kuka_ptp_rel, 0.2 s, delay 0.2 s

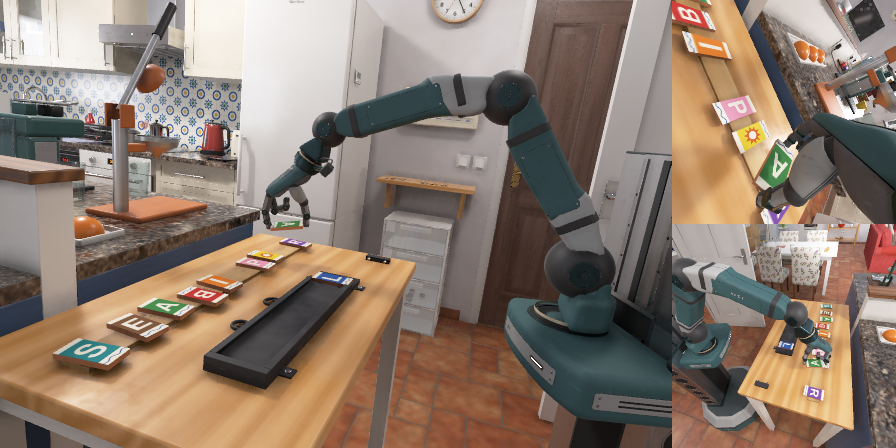R joints 18 25 86 39 -24, 635 -191 86, -14 -21 -97, 99 1 -15, 48, tips 15 3 124, 16 88 126, 6 43 66. Torso joints 480. Camera 512 761 308, 1 -98 -22, -99 -3 10

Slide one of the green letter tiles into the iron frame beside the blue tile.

PTP_REL {A1 -1.53, A2 1.32, A3 -2.54, A4 7.89, A5 -14.18}
GRIP(33.3)
